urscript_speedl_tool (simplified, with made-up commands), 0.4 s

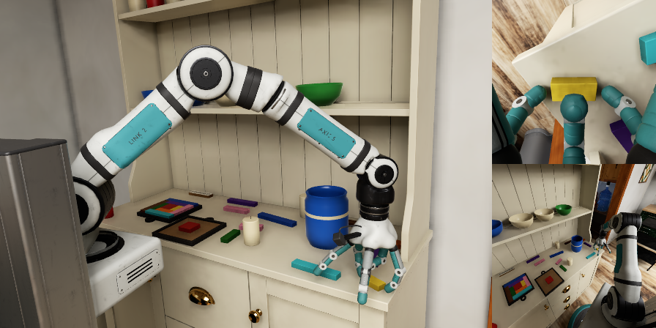R 250 472 807, -5 100 -2, 42 4 91, 105, tips 0 -119 127, 112 -37 129, 24 33 147, 13 -17 93, -39 -13 147. Base. Camera 489, -1 23 97, 100 6 0

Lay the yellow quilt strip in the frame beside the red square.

speedl(in_tool([0.000, 0.000, 0.000, 0.00, 0.00, 0.00]), a=5)
rq_move(92)
set_thumb([0.000, 0.000, 0.000])
set_index([0.000, 0.000, 0.000])
set_middle([-0.004, -0.006, 0.000])
set_ring([0.000, 0.000, 0.000])
set_little([0.012, 0.004, 0.000])
set_base([0.000, 0.000, 0.000])
